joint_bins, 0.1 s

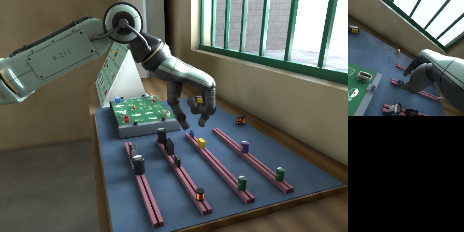R joints 0 16 98 -1 -72 2, 701 15 68, 9 1 -100, 100 -4 9, 8, tips 20 37 149, 21 76 150, 8 52 89, -13 49 80. Torso joints 696. Base. Camera 551 -527 291, 18 92 -35, 98 -19 -2

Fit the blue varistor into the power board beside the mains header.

128 128 128 128 128 128 17 128 128 128 128 128 128 128 128 128 128 128 128 128 128 128 128
